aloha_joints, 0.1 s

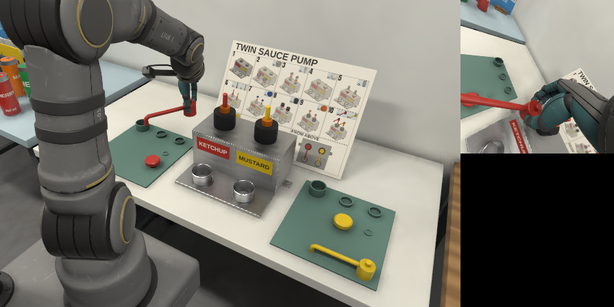R joints -28 3 -17 117 22 26 -32, 473 126 197, -1 0 -100, 89 45 -1, 25, tips 13 20 104, 20 58 105, 5 58 105. Torso joints 534. Base. Camera -136 -322 616, 70 38 -60, 49 -87 2
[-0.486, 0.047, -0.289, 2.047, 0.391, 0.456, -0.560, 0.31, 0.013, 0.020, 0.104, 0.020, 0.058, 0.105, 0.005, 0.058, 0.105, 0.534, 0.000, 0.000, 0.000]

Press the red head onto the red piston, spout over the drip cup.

[-0.361, 0.143, -0.309, 1.851, 0.645, 0.707, -1.015, 0.13, 0.014, 0.034, 0.100, 0.019, 0.051, 0.103, 0.005, 0.050, 0.103, 0.534, 0.000, 0.000, 0.000]
